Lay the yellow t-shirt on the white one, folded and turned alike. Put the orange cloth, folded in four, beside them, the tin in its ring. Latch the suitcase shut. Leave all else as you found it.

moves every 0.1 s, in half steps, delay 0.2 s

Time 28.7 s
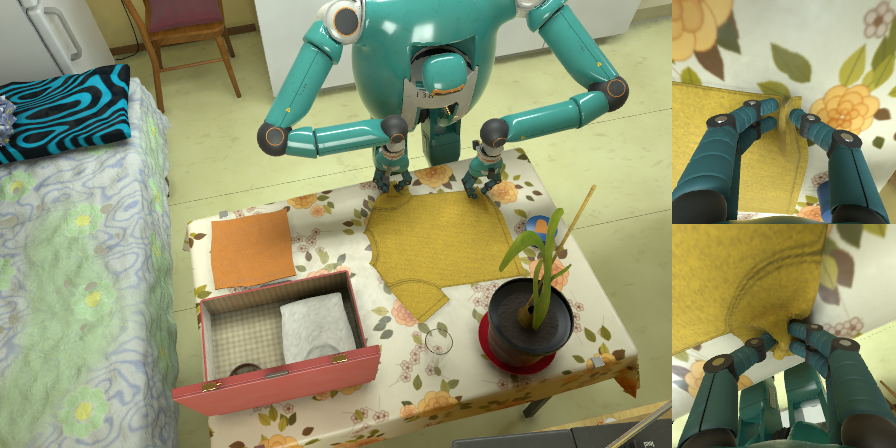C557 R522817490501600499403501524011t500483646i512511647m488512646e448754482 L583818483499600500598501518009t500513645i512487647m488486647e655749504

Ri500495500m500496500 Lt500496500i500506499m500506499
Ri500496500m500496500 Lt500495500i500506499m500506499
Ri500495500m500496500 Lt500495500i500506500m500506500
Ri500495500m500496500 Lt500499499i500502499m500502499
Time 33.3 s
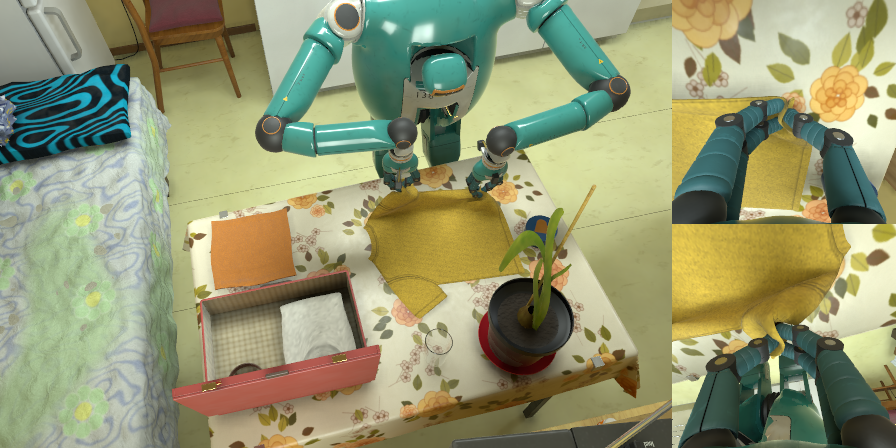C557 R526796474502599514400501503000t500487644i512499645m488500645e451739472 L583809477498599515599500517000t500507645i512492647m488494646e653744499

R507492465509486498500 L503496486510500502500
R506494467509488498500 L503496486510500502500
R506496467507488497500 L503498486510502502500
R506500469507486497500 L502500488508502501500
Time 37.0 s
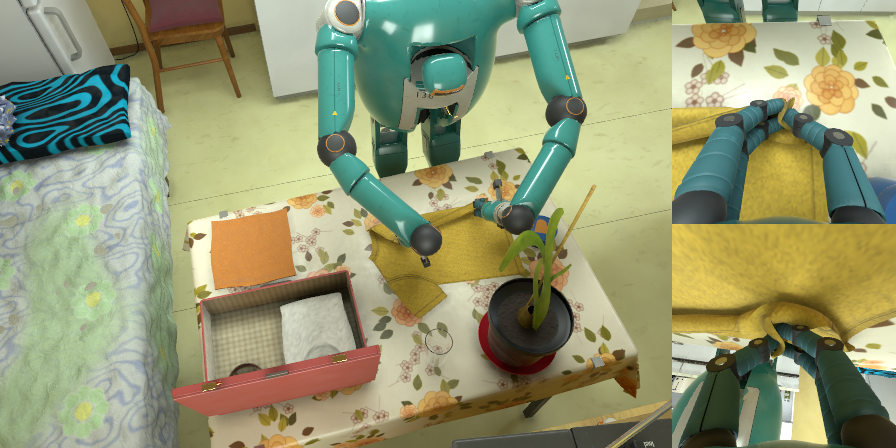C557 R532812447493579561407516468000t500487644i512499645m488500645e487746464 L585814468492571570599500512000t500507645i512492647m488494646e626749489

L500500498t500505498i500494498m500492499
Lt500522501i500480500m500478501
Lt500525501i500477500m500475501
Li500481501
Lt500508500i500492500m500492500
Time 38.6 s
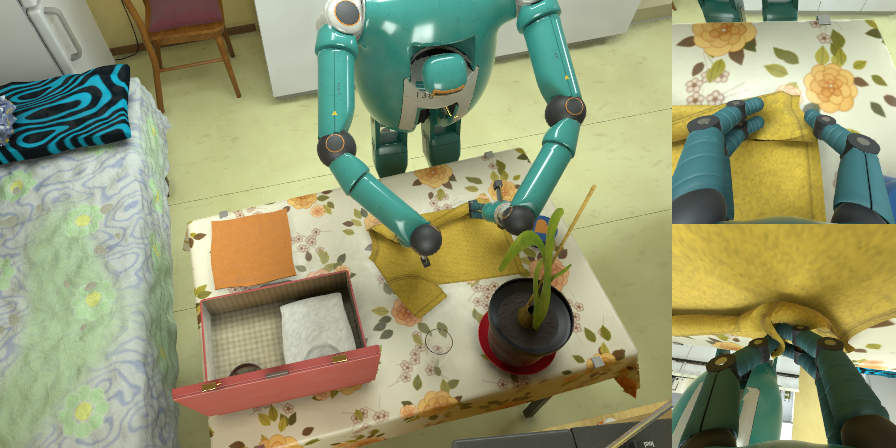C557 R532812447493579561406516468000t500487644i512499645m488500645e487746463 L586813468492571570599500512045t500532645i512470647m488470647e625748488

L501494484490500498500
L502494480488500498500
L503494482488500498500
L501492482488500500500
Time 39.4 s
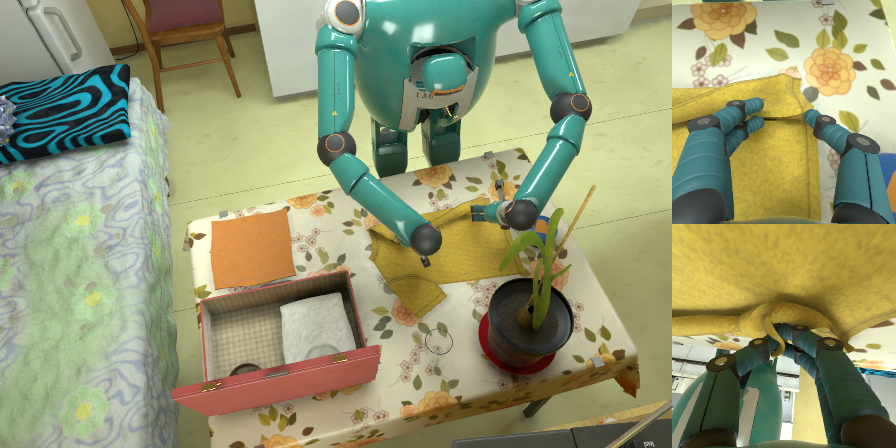C557 R532812447493579561406516468000t500487644i512499645m488500645e487746463 L586811461493579560599500511045t500532645i512470647m488470647e628745487

L506480481480500498500
L504476480476498497500
L504478480478498498500
L504478480478500498500
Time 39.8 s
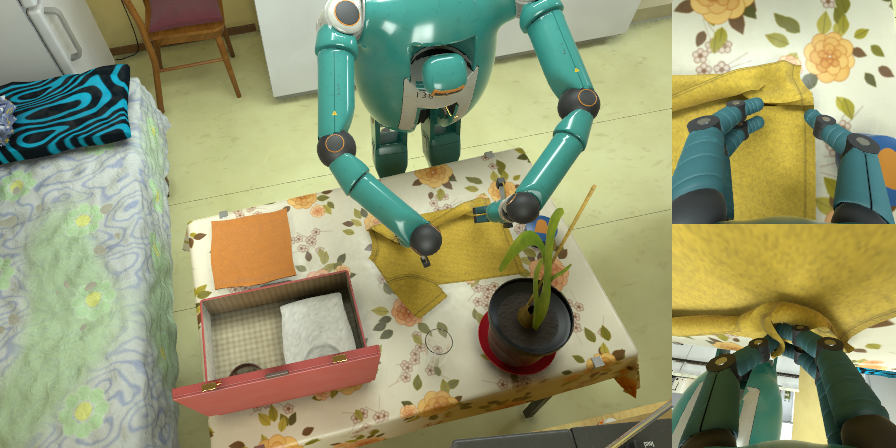C557 R532812447493579561406516468000t500487644i512499645m488500645e487746464 L587808456494587549599500512045t500532645i512470647m488470647e634740488

L504478480478500498500
L502476480478500498500
L504476478478500498500
L504476480478500496500
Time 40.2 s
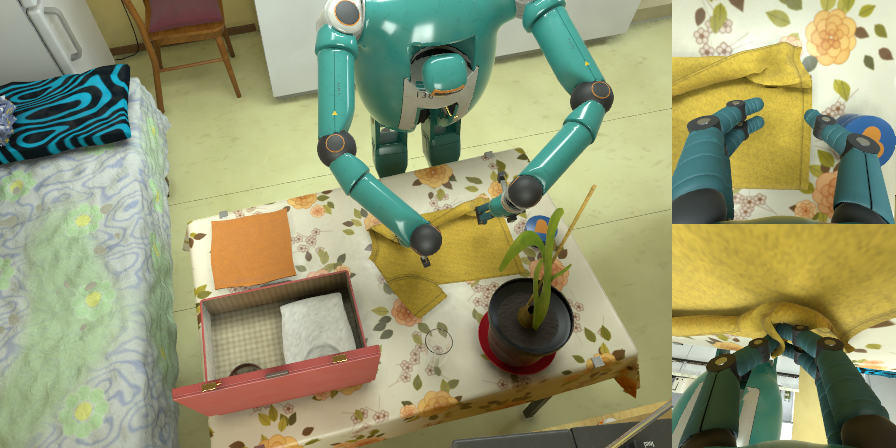C557 R532812447493579561406516468000t500487644i512499645m488500645e487746464 L588803451496595531599500512045t500532645i512470647m488470647e639736488

L503480482478500496500
L502488490
L501496496496500501500
hold
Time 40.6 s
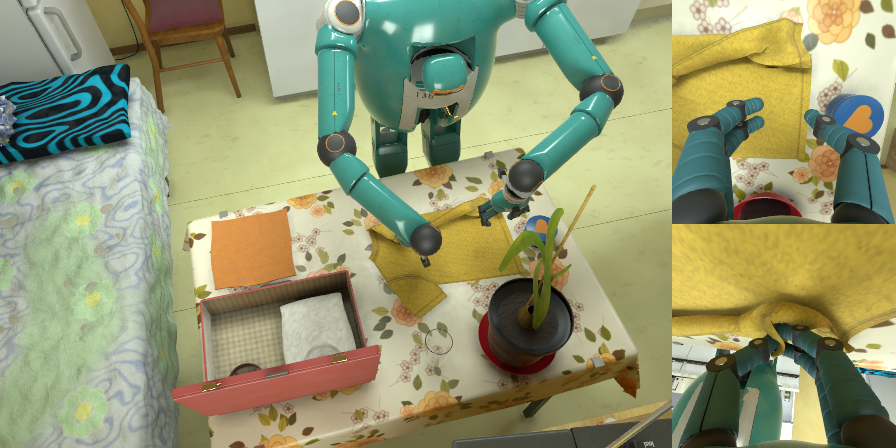C557 R532812447493579561406516468000t500487644i512499645m488500645e487746464 L589799447498598518599500512045t500532645i512470647m488470647e643733489

hold
R500488500 L499500504500506500500t500496500i500504500m500504500
R500476502498500500500e485482493 L500502508500512500500t500495500i500505500m500505500
R499472504498502500500e477476492 L500502510500514500500t500495500i500505500m500505500
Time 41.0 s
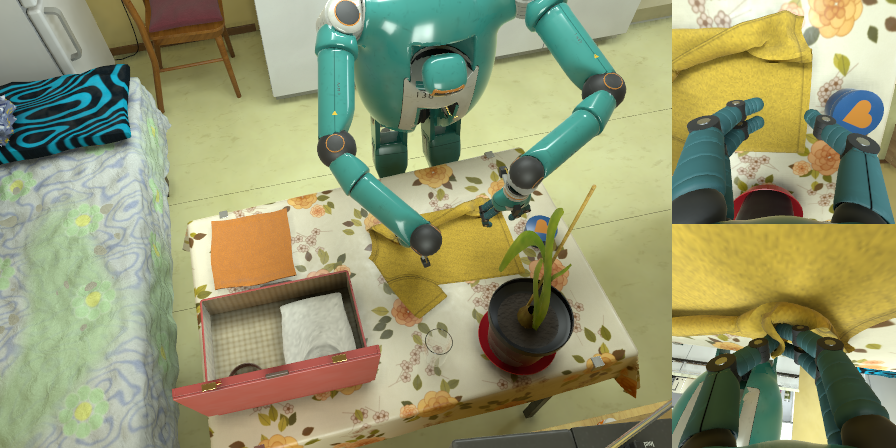C557 R532812447493579561406516468000t500487644i512499645m488500645e486745463 L588798447497599517599501512044t500532645i512470647m488470647e643733489

R499472508498504502500e475478493 L500500510498516500500t500498500i500501500m500501500
R498474512496504501500e470482498 L500500510498518502500t500493498i500505499m500505499
R497474514494506501500 L500498510498520502500t500498500i500503500m500503500
R497476518494508501500 L499500514500520502500t500494499i500505499m500505499
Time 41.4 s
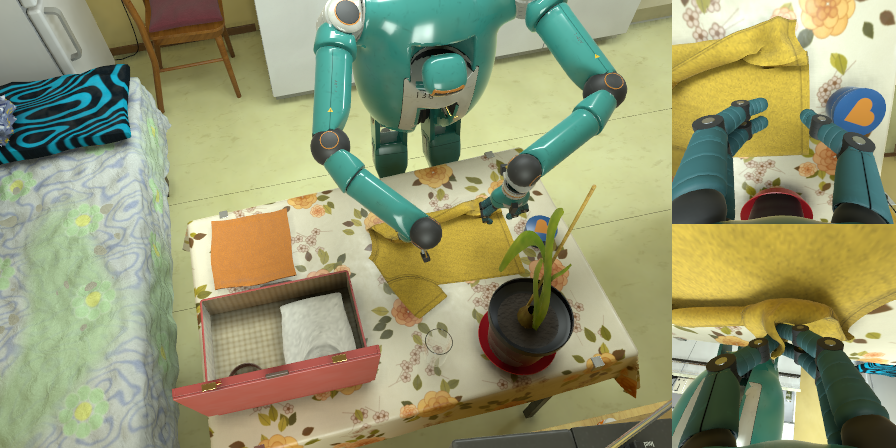C557 R532806449493580559406514470000t500487644i512499645m488500645e480741462 L589799449499599516600501500035t500526645i512474646m488474647e645733490

R494478519494508501500 L499502514500520502500t500502501i500499501m500499501
R494480519492508500500 L499500514498522502500t500501501i500499501m500499501
R496482524489508502500 L499500514498524502500
R495484526489510502500 L501500516498526502500
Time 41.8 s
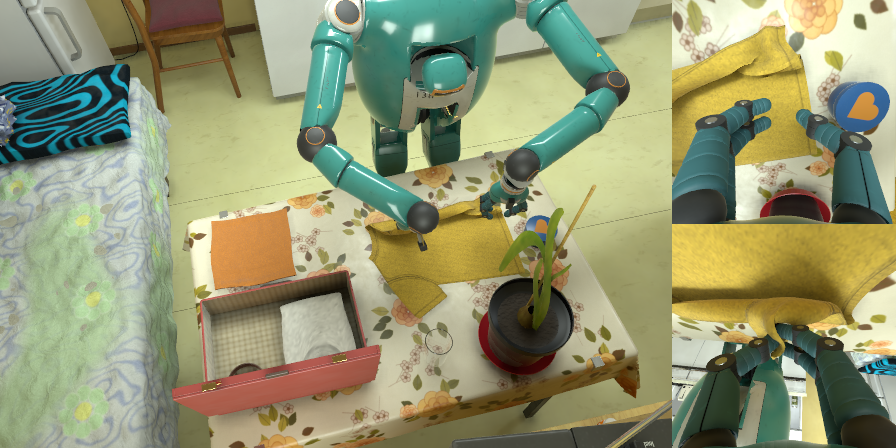C557 R531800453496583555404512474000t500487644i512499645m488500645e472738463 L589799452500599515599502484028t500523645i512478646m488477646e646733491

R495484528489512502500 L501500516498526502500
R494486529487512502500 L499500516498526502500
R492490529487512502500 L499500516498526502500
R492492531487512504500 L501500516498526502500
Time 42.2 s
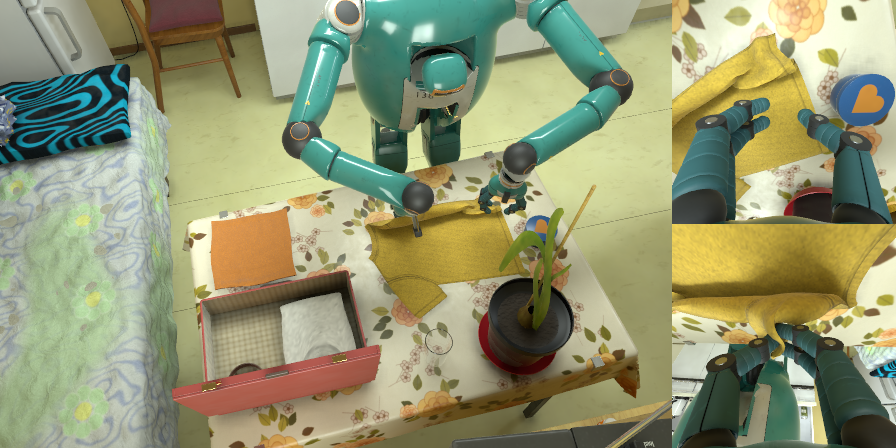C557 R530797459498588547402508481000t500487644i512499645m488500645e464736465 L589799455501599513594503465030t500524646i512476647m488476647e649733492

R494494533487514504500 L501500516498528502500
R494496533485514501500 L499500516498528502500
R494498533485514501500 L499500516498528502500
R494502533487514504500 L501500518498528502500
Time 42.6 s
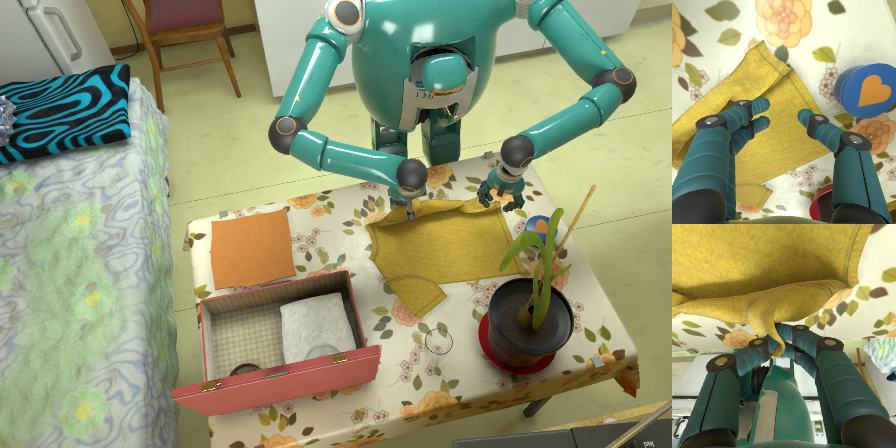C557 R528796466501593538401505490000t500487644i512499645m488500645e456734467 L589799459502599510584504446030t500524646i512476647m488476647e651732493

R494506533487512504500e479510514 L501500518498528502500
R494508533485512503500e481514515 L501500518498526502500
R491508535485514503500 L501500516498526502500
R492512533487514504500 L501502516498528502500
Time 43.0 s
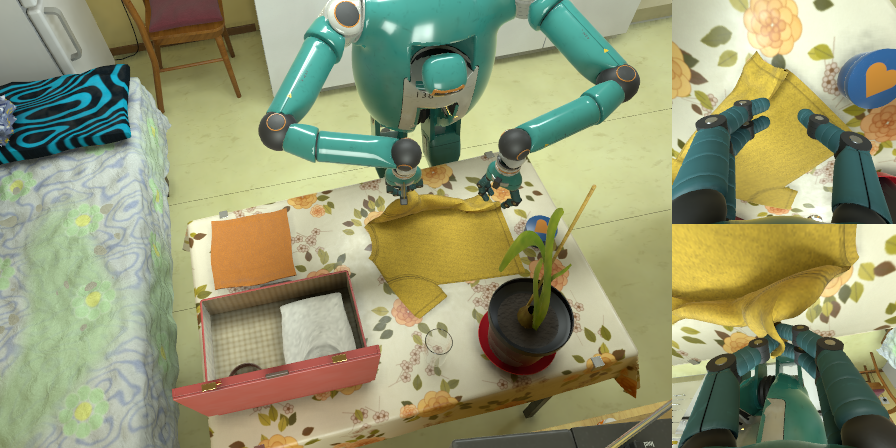C557 R527796473502596527400502500000t500487644i512499645m488500645e452735470 L589798463503600508570504429030t500524646i512476647m488476647e653732495

R494514531487512502500 L499500516498528502500
R496516530487510502500 L499500516498526502500
R495518528487510502500 L501500516498524502500e509490504
R495520528489512502500 L501500516498524502500
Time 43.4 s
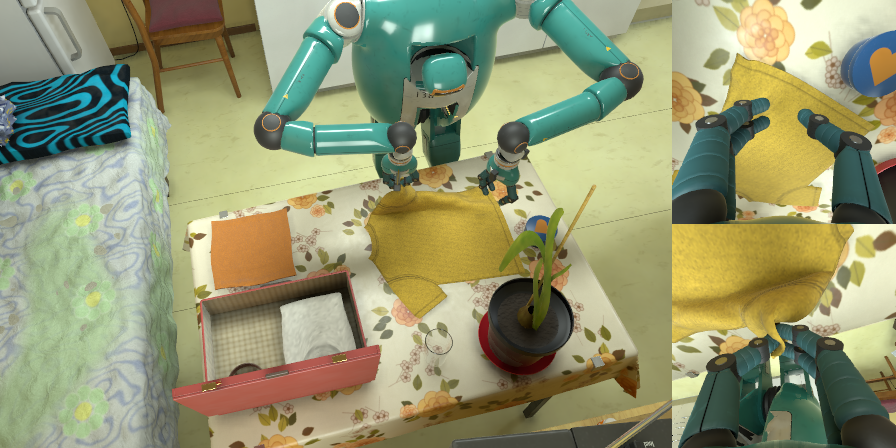C557 R525799480502599516400501510000t500487644i512499645m488500645e449737472 L589799466502600505554503416030t500524646i512476647m488476647e655731496

R495522526489510502500 L499500514498524502500
R496524524489508502500 L499500514498524502500
R496524522491508502500 L501500515500522502500
R497524518493508503500 L500500512500520502500
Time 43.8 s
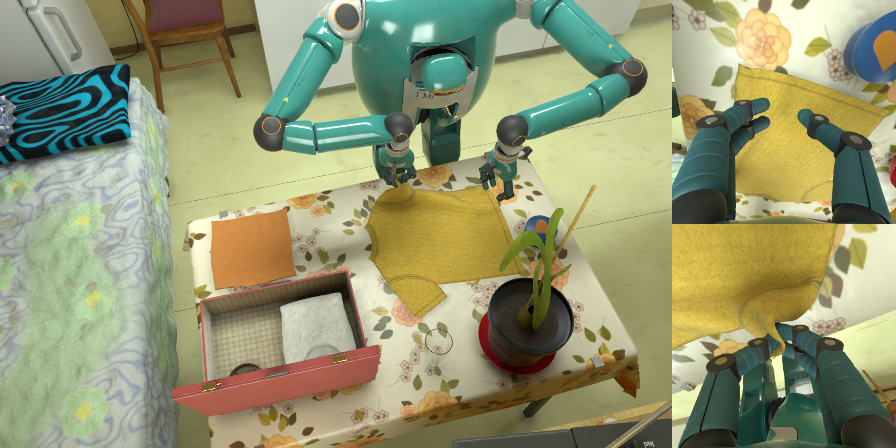C557 R524804486502600508402500518000t500487644i512499645m488500645e449742474 L589799470502600502537502407030t500524646i512476647m488476647e657730497

R497526514493506503500 L500500512498520502500
R498528512494504501500 L500500512498518500500
R496528509496504501500 L500500510498516500500
R497528507 L500500508500514502500
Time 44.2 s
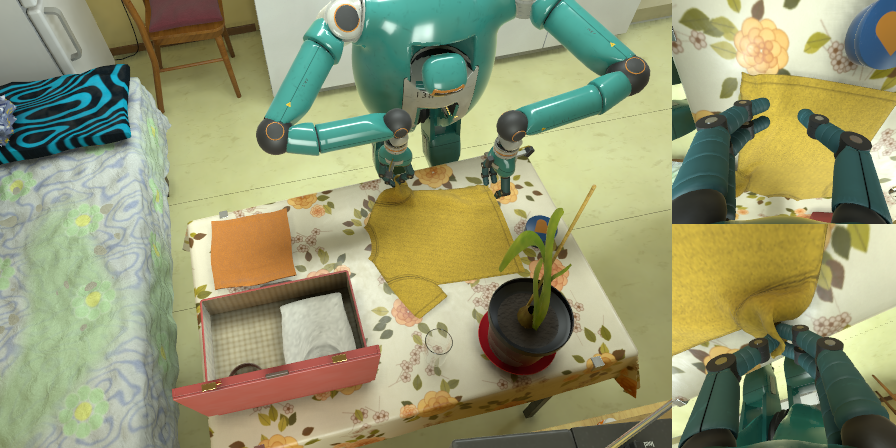C557 R523809489500600502403500523000t500487644i512499645m488500645e450747476 L589799473501600501522501403030t500524646i512476647m488476647e658729498

R499526504498502500500 L500500508500512502500
R502516502498500500500 L501500504500508500500
R500506502
L500500500
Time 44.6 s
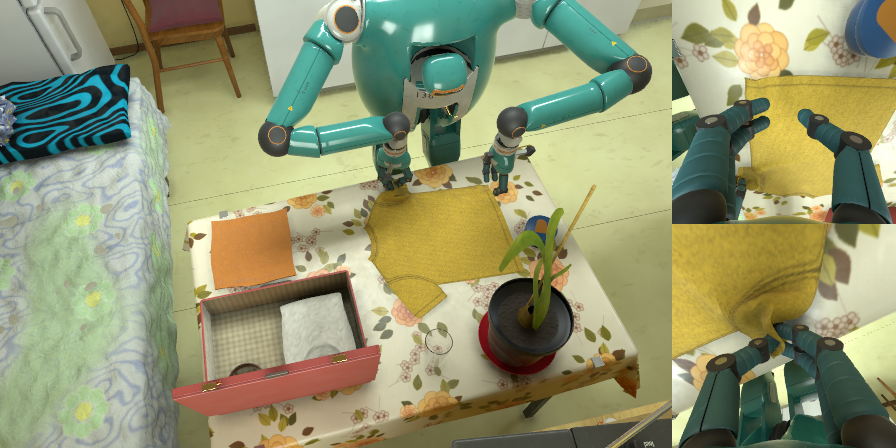C557 R523815490500600500403500525000t500487644i512498645m488500645e450750478 L589799474500600500512500401030t500524646i512476647m488476647e659729499

hold
Rt500526485i500481488
R498502500t500516491i500492494m500493495
R496506499t500497499i500515501m500514501
R496506499t500482502i500528502m500523502
R496506499t500479502i500528502m500530502
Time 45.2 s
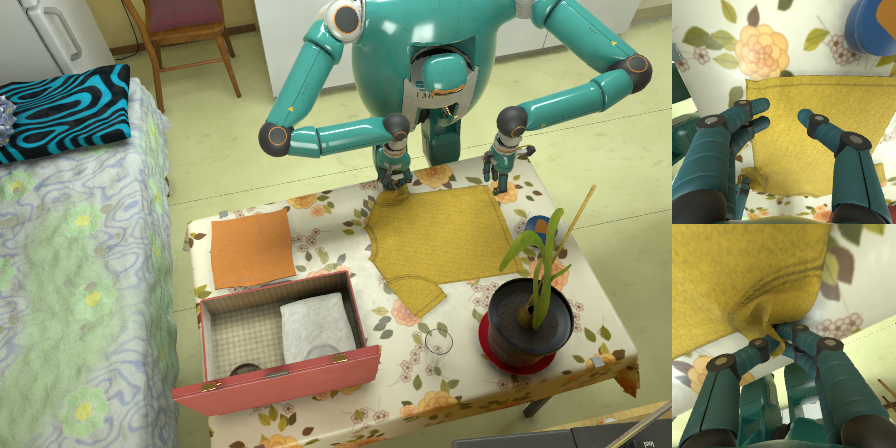C557 R523816490500600500403500524000t500487644i512500645m488501645e449750478 L589799474500600500512500401030t500524646i512476647m488476647e659729499

Ri500523501
Rt500493500i500511500m500512500
hold
hold
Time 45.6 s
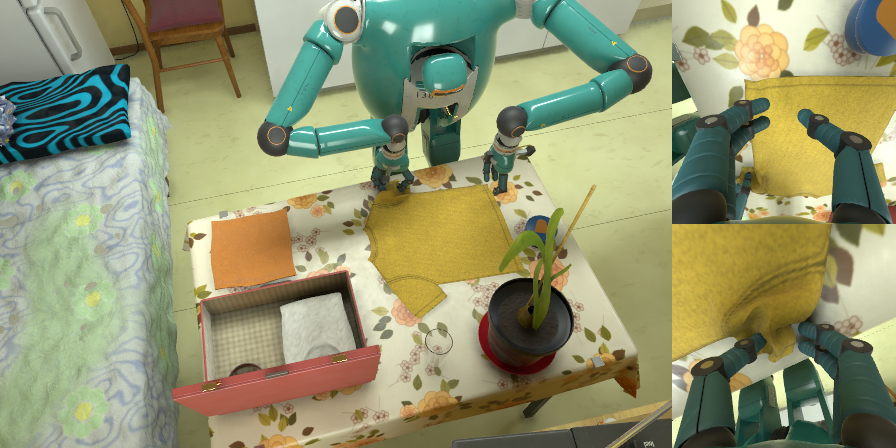C557 R522817490500600500403500524043t500469645i512528647m488529647e449750478 L589799475500600500512500401030t500524646i512476647m488476647e659729499

hold
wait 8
R500488498t500505500i500495500m500495500 L500502502
R499478496 L499506504
R499474494i500495500 L499506506
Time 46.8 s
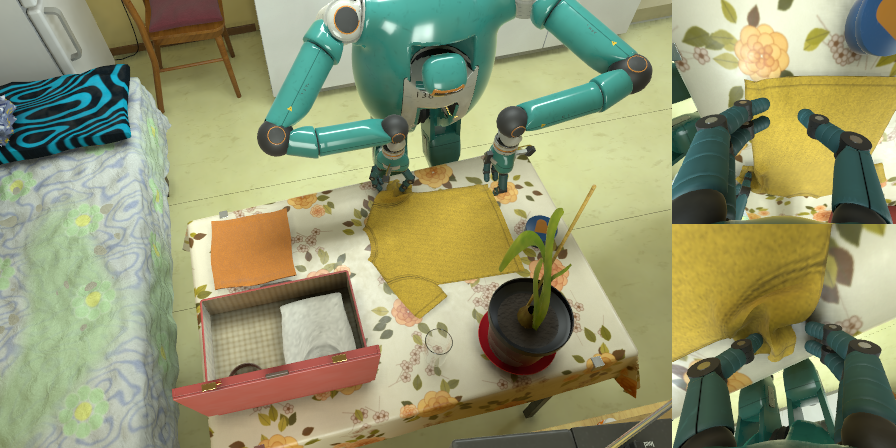C557 R522816490500600500403500524045t500468645i512530647m488531646e449750478 L589799475500600500512500401030t500524646i512476647m488476647e659729499

R499476494500504500500t500505500i500495500m500495500 L499506506
R501484496500516500500t500503500i500498500m500498500 L499508504
R500494498500528500500t500511497i500491498m500492498 L499510506
R502498498500534500500t500503500i500497500m500498500 L499508506
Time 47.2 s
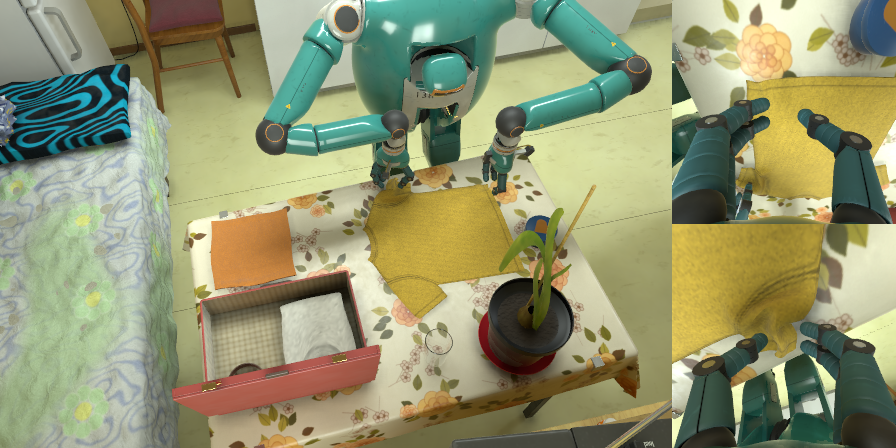C557 R522811489500600500404500529033t500475645i512524647m488525646e449748477 L589800476500600500512500401030t500524646i512476647m488476647e659730499

R502498498500534500500t500509497i500492498m500493498 L501508506
R500498500500534500500t500496502i500503501m500502501 L500510508
R500496498500536500500m500502501 L500510508
R500496498500536500500 L499510508
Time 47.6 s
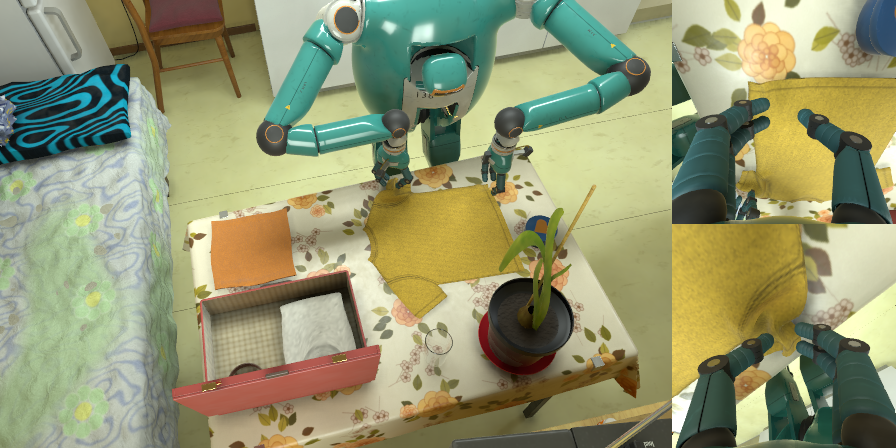C557 R522810489500600500415500553020t500482644i512518645m488520645e449750479 L589802477500600500512500401030t500524646i512476647m488476647e659731500

R500498500500534500500e499504504 L499512508
R500498500500534500500t500499500 L499512508
R500496498500534500500 L499510508
R500498498500534500500 L500510508
